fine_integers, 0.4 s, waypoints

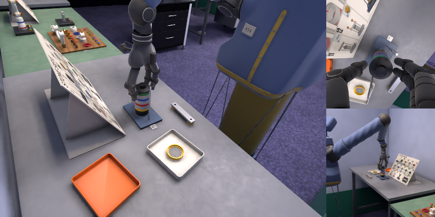R 681 -67 944, -1 0 -100, -90 -44 1, 70, tips 0 -47 177, 15 45 178, -15 45 178. Base. Camera 968 431 1347, -47 -60 -65, -82 56 8
68106,-6749,94441,26593,-16651,-167,6990,0,-4702,17653,1517,4527,17814,-1517,4549,17840,0,0,0

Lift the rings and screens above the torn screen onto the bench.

68175,-6837,88898,26610,-16675,-145,7018,0,-4729,17656,1517,4604,17813,-1517,4581,17844,-1,-1,-2
